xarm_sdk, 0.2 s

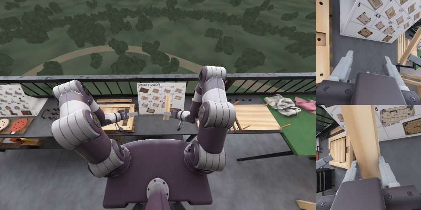R 382 -87 184, 45 61 -65, 17 -77 -61, 44. L 385 180 182, 46 -63 -62, -18 -75 63, 66. Base. Camera 11 -2 906, 53 -1 -85, -3 -100 0
right.set_servo_cartesian([381.9, -87.4, 183.8, -136.9, -26.6, -10.5])
right.set_gripper_position(399)
left.set_servo_cartesian([384.7, 180.0, 182.1, 134.6, -27.5, 11.5])
left.set_gripper_position(597)
base.move(0.0, 0.0, 0.0)

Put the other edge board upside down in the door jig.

right.set_servo_cartesian([361.6, -63.9, 188.7, -117.5, -18.9, -11.0])
right.set_gripper_position(311)
left.set_servo_cartesian([376.2, 145.7, 187.0, 116.0, -19.2, 11.9])
